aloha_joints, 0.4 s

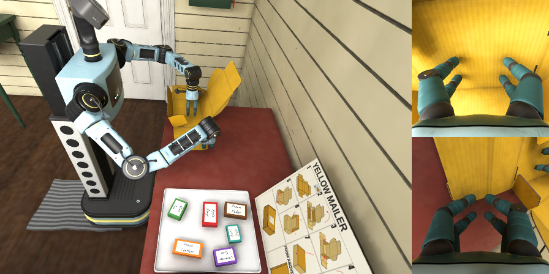R joints 47 35 -39 89 79 -86 -56, 535 -121 817, 6 54 -84, -5 84 54, 14, tips 18 -15 131, 19 15 131, -19 15 131, -19 -15 131. L joints 69 39 -73 104 75 -97 -28, 458 134 803, 0 0 -100, 0 100 0, 73, tips 19 46 131, 19 -43 132, -19 -44 131, -19 44 131. Torso joints 581. Base. Camera 437 -902 1594, 8 71 -69, 100 -4 8
[1.203, 0.684, -1.273, 1.820, 1.309, -1.695, -0.490, 0.65, 0.019, 0.046, 0.131, 0.019, -0.043, 0.132, -0.019, -0.044, 0.131, -0.019, 0.044, 0.131, 0.821, 0.610, -0.685, 1.556, 1.372, -1.503, -0.980, 0.13, 0.018, -0.015, 0.131, 0.019, 0.015, 0.131, -0.019, 0.015, 0.131, -0.019, -0.015, 0.131, 0.581, 0.000, 0.000, 0.000]

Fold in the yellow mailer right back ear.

[1.177, 0.802, -1.287, 1.892, 1.311, -1.648, -0.440, 0.65, 0.019, 0.045, 0.131, 0.019, -0.044, 0.132, -0.019, -0.045, 0.131, -0.019, 0.043, 0.131, 0.876, 0.492, -0.748, 1.524, 1.343, -1.526, -0.945, 0.12, 0.018, -0.015, 0.132, 0.019, 0.016, 0.131, -0.019, 0.014, 0.132, -0.019, -0.015, 0.131, 0.581, 0.000, 0.000, 0.000]
